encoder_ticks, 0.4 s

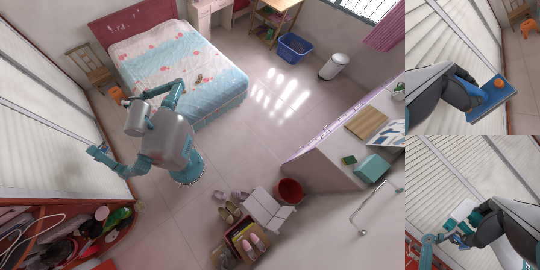R joints 8 76 -12 126 3 14 154, 450 -191 1087, 4 100 1, 100 -4 8, 33, tips 14 20 124, 19 74 125, 4 63 124. L joints 48 14 -15 100 15 -94 14, 609 208 939, 7 -1 -100, -100 6 -7, 21, tips 15 -26 124, 22 -62 125, 5 -62 125. Torso joints 266. Base. Camera -398 325 2123, 15 -38 -91, -96 -27 -4
2138,2909,1909,3485,2085,2206,3799,33,14,20,124,19,74,125,4,63,124,2599,2203,1880,3188,2218,978,2211,21,15,-26,124,22,-62,125,5,-62,125,266,0,0,2048

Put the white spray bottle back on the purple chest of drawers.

2141,2912,1908,3486,2084,2204,3799,19,16,28,123,20,68,125,4,61,123,2600,2203,1879,3186,2217,977,2211,6,18,-60,110,20,-45,119,5,-49,120,266,-73,-54,2136
